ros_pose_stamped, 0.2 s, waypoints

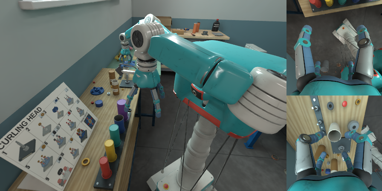R 107 -820 157, 1 1 -100, -1 100 1, 71, tips 0 -42 123, 42 0 123, 0 42 123, -42 0 123. L 418 -24 356, 0 0 -100, -1 -100 0, 126, tips 0 73 123, 73 0 123, 0 -73 123, -73 0 123. Base. Camera 643 312 663, -44 -69 -57, -85 53 2
right_pose: {position: {x: 0.1072, y: -0.8199, z: 0.1565}, orientation: {x: -0.005, y: 1.000, z: 0.004, w: 0.006}}
right_gripper: {position: 0.0706}
right_thumb: {thumb_x: 0.0000, thumb_y: -0.0420, thumb_z: 0.1231}
right_index: {index_x: 0.0420, index_y: 0.0000, index_z: 0.1227}
right_middle: {middle_x: 0.0000, middle_y: 0.0421, middle_z: 0.1233}
right_ring: {ring_x: -0.0417, ring_y: 0.0000, ring_z: 0.1228}
left_pose: {position: {x: 0.4178, y: -0.0235, z: 0.3562}, orientation: {x: -1.000, y: 0.003, z: 0.000, w: 0.000}}
left_gripper: {position: 0.1261}
left_thumb: {thumb_x: 0.0000, thumb_y: 0.0727, thumb_z: 0.1231}
left_index: {index_x: 0.0728, index_y: 0.0000, index_z: 0.1231}
left_middle: {middle_x: 0.0000, middle_y: -0.0728, middle_z: 0.1231}
left_ring: {ring_x: -0.0728, ring_y: 0.0000, ring_z: 0.1231}
base: {forward: 0.0000, left: 0.0000, turn_left: 0.000}

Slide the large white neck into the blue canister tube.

right_pose: {position: {x: 0.1059, y: -0.8220, z: 0.1473}, orientation: {x: -0.002, y: 1.000, z: 0.002, w: 0.003}}
right_gripper: {position: 0.0714}
right_thumb: {thumb_x: 0.0000, thumb_y: -0.0418, thumb_z: 0.1230}
right_index: {index_x: 0.0422, index_y: 0.0000, index_z: 0.1227}
right_middle: {middle_x: 0.0000, middle_y: 0.0428, middle_z: 0.1232}
right_ring: {ring_x: -0.0421, ring_y: 0.0000, ring_z: 0.1228}
left_pose: {position: {x: 0.4179, y: -0.0234, z: 0.3562}, orientation: {x: -1.000, y: 0.003, z: 0.000, w: 0.001}}
